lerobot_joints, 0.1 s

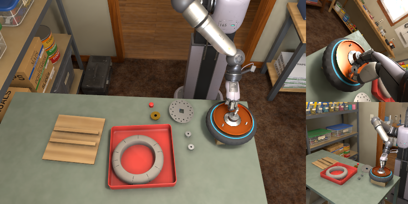R joints 126 20 45 111 -110 -48 99, 511 -10 123, -1 0 -100, 100 0 -1, 17, tips 12 25 104, 21 54 105, 6 55 105, -9 36 47. Torso joints 831. Base. Camera 1128 -301 984, -58 -3 -81, -5 100 0
{"j1.pos": 126.2, "j2.pos": 19.9, "j3.pos": 44.6, "j4.pos": 110.8, "j5.pos": -110.3, "j6.pos": -48.3, "j7.pos": 98.6, "grip.pos": 21, "thumb_x.pos": 11.5, "thumb_y.pos": 24.9, "thumb_z.pos": 103.7, "index_x.pos": 20.5, "index_y.pos": 53.8, "index_z.pos": 105.0, "middle_x.pos": 5.7, "middle_y.pos": 55.3, "middle_z.pos": 104.7, "ring_x.pos": -8.5, "ring_y.pos": 36.1, "ring_z.pos": 47.2, "t1.pos": 830.5, "forward.pos": 0.0, "left.pos": 0.0, "turn_left.pos": 0.0}

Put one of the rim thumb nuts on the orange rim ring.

{"j1.pos": 123.0, "j2.pos": 8.2, "j3.pos": 48.1, "j4.pos": 100.5, "j5.pos": -94.8, "j6.pos": -70.6, "j7.pos": 125.0, "grip.pos": 3, "thumb_x.pos": 15.7, "thumb_y.pos": 41.8, "thumb_z.pos": 98.6, "index_x.pos": 18.9, "index_y.pos": 46.5, "index_z.pos": 102.8, "middle_x.pos": 5.2, "middle_y.pos": 46.8, "middle_z.pos": 101.4, "ring_x.pos": -8.5, "ring_y.pos": 36.0, "ring_z.pos": 47.2, "t1.pos": 830.3, "forward.pos": 0.0, "left.pos": -0.1, "turn_left.pos": 0.0}
